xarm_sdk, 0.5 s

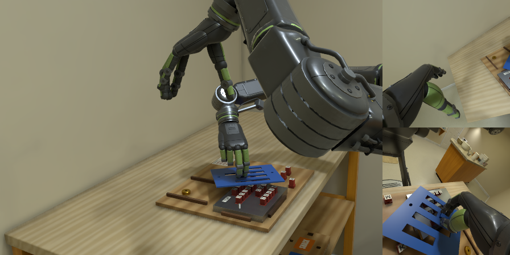R 470 -69 81, -7 6 -100, -48 87 9, 7, tips 15 35 124, 24 57 125, 6 57 125, -10 43 55, -22 42 51. L 442 253 369, 0 0 -100, -100 0 0, 96, tips 15 12 123, 21 -106 124, 4 -106 125, -13 -107 122, -28 -104 102. Base. Camera 147 936 515, 40 -87 -27, -91 -41 -5
right.set_servo_cartesian([470.5, -69.2, 81.2, 174.8, -1.7, -151.1])
right.set_gripper_position(60)
right.move_thumb(14.9, 35.5, 123.8)
right.move_index(24.1, 57.2, 125.0)
right.move_middle(6.2, 57.2, 124.9)
right.move_ring(-10.1, 43.4, 55.4)
right.move_little(-22.1, 42.2, 51.0)
left.set_servo_cartesian([442.5, 253.3, 369.4, 179.9, 0.1, -90.0])
left.set_gripper_position(850)
left.move_thumb(15.0, 12.0, 123.1)
left.move_index(21.1, -105.6, 124.2)
left.move_middle(4.0, -106.2, 125.3)
left.move_ring(-12.6, -106.9, 121.5)
left.move_little(-28.2, -104.4, 102.2)
base.move(0.0, 0.0, 0.0)

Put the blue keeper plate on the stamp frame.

right.set_servo_cartesian([438.3, -30.7, 82.0, 175.2, -0.9, -117.4])
right.set_gripper_position(0)
right.move_thumb(17.9, 54.5, 116.8)
right.move_index(22.1, 47.2, 121.0)
right.move_middle(5.2, 48.7, 121.1)
right.move_ring(-10.2, 43.7, 55.2)
right.move_little(-21.7, 42.2, 51.1)
left.set_servo_cartesian([442.6, 254.0, 369.1, 179.9, 0.0, -90.0])
